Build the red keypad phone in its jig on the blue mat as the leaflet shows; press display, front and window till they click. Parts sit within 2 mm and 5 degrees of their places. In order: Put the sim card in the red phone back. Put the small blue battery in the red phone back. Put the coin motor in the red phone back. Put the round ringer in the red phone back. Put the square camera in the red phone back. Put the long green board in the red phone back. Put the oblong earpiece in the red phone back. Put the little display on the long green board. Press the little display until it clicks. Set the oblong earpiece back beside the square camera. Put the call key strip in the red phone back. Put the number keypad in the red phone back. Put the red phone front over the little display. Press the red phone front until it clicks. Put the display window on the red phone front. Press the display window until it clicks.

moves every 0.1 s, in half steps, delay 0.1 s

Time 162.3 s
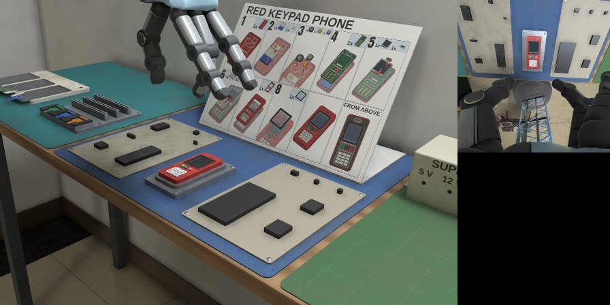C524 R484549434501600500574499433075t500450676i530624657m500548678r470622659e401406395

hold
R496502503
R494500503
hold
hold
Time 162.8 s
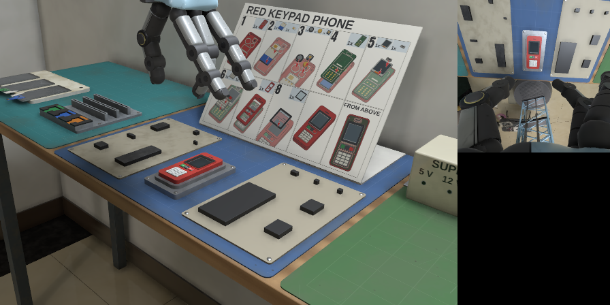C524 R483549434501600500574499433075t500450676i530624657m500548678r470622659e400406395

hold
hold
hold
hold
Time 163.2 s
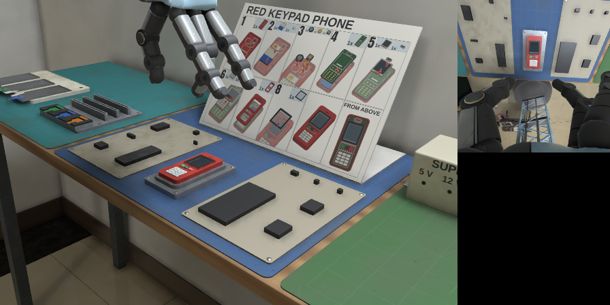C524 R483549434501600500574499433075t500450676i530624657m500548678r470622659e400406395

hold
hold
hold
hold
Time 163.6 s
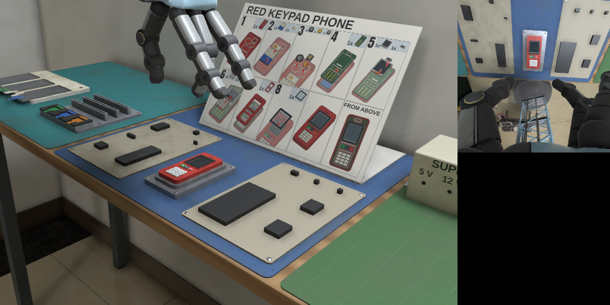C524 R483549434501600500574499433075t500450676i530624657m500548678r470622659e400406395

done
